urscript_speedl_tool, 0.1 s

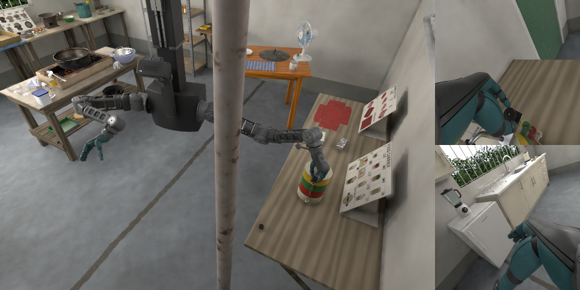R -662 922 943, -4 55 -83, -98 12 13, 96, tips 15 -12 123, 21 106 124, 4 106 125, -13 107 122. L 490 980 856, 1 100 0, -45 0 89, 17, tips 14 -25 124, 17 -69 126, 7 -44 70, -10 -41 63. Base. Camera 1219, 0 66 75, 100 1 0

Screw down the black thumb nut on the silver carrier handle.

speedl(in_tool([0.000, 0.000, 0.000, 0.00, 0.00, 0.00]), a=5) # right
rq_move(0) # right
set_thumb([0.000, 0.000, 0.000]) # right
set_index([0.000, 0.000, 0.000]) # right
set_middle([0.000, 0.000, 0.000]) # right
set_ring([0.000, 0.000, 0.000]) # right
speedl(in_tool([0.000, 0.000, 0.000, 0.00, 0.00, 0.00]), a=5) # left
rq_move(255) # left
set_thumb([0.006, -0.052, -0.015]) # left
set_index([0.005, 0.057, -0.010]) # left
set_middle([0.000, 0.000, 0.000]) # left
set_ring([0.000, 0.000, 0.000]) # left
set_base([0.000, 0.000, 0.00])
